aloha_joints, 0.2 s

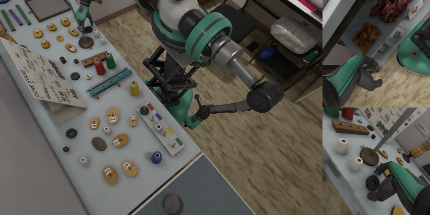R joints -32 42 47 97 86 -68 -57, 303 -544 780, 1 2 -100, 92 40 2, 67, tips 15 6 125, 24 88 126, 6 88 125, -10 40 66, -21 39 59. L joints -12 94 -64 121 156 25 -81, 118 364 626, -33 8 -94, -91 25 34, 30, tips 15 -24 124, 24 -69 125, 7 -69 126, -10 -40 66, -22 -39 59. Torso joints 240. Base. Camera 574 493 1698, -30 -28 -91, -78 62 7
[-0.209, 1.638, -1.109, 2.112, 2.721, 0.432, -1.415, 0.32, 0.015, -0.024, 0.124, 0.024, -0.069, 0.125, 0.007, -0.069, 0.126, -0.010, -0.040, 0.066, -0.022, -0.039, 0.059, -0.565, 0.725, 0.822, 1.694, 1.506, -1.194, -0.996, 0.70, 0.015, 0.006, 0.125, 0.024, 0.088, 0.126, 0.006, 0.088, 0.125, -0.010, 0.040, 0.066, -0.021, 0.039, 0.059, 0.240, 0.000, 0.000, 0.000]

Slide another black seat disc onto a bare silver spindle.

[-0.209, 1.638, -1.109, 2.112, 2.721, 0.433, -1.415, 0.32, 0.015, -0.024, 0.124, 0.024, -0.069, 0.125, 0.007, -0.069, 0.125, -0.010, -0.040, 0.066, -0.022, -0.039, 0.059, -0.556, 0.721, 0.805, 1.678, 1.502, -1.182, -1.011, 0.70, 0.015, 0.006, 0.124, 0.023, 0.088, 0.126, 0.006, 0.088, 0.125, -0.010, 0.040, 0.066, -0.021, 0.039, 0.059, 0.240, 0.000, 0.000, 0.000]
